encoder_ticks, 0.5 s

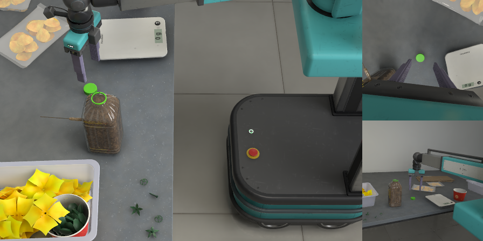R joints -11 89 176 0 -89 -148, 736 129 94, 1 0 -100, -37 -93 0, 75. Torso joints 603. Camera 484 1254 1391, -1 -59 -81, -100 0 1
1927,3062,176,2048,1038,366,75,603

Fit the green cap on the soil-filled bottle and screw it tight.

1922,3046,180,2049,1054,369,75,603
